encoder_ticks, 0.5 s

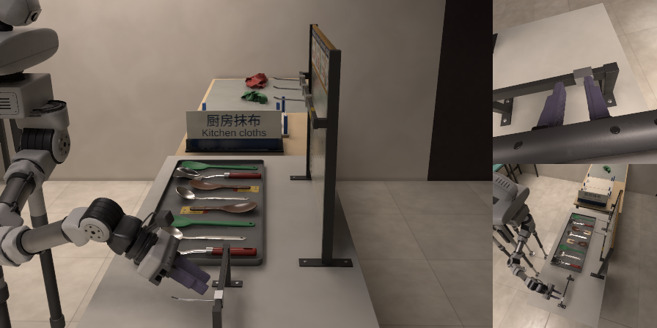R joints 98 67 -64 89 -98 62 -21, 713 -483 120, 81 0 -59, 0 -100 1, 26. Torso joints 618. Base. Camera 841 -1394 686, -4 94 -34, 100 4 -1
3158,2811,1322,3057,932,2756,1814,26,618,0,0,2048

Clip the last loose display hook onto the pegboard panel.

3163,2802,1323,3034,942,2752,1780,26,618,0,0,2048
